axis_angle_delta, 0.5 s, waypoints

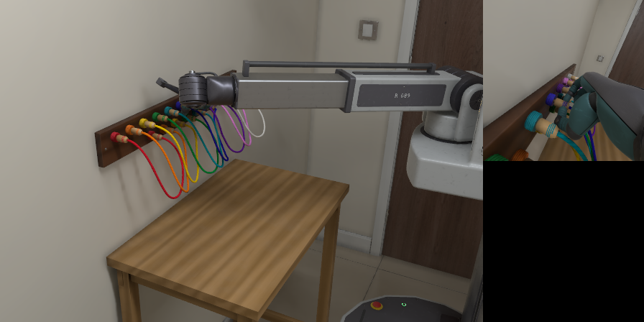R 752 301 312, 50 -31 -81, -2 -94 34, 0, tips 18 35 104, 19 59 104, 7 32 72, -8 29 66, -17 31 57. Base. Camera 50 1506 784, 37 -83 -42, -91 -41 1

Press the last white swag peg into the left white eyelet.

position: 0.4 0.0 0.1; rotation: -0.13 -0.05 -0.99 0.1; thumb: 0.5 3.0 -2.5; index: 0.8 -2.7 -2.6; middle: 0.0 0.1 -0.1; ring: 0.0 0.1 -0.2; little: 0.1 0.0 0.2
base: 0.0 0.0 0.0
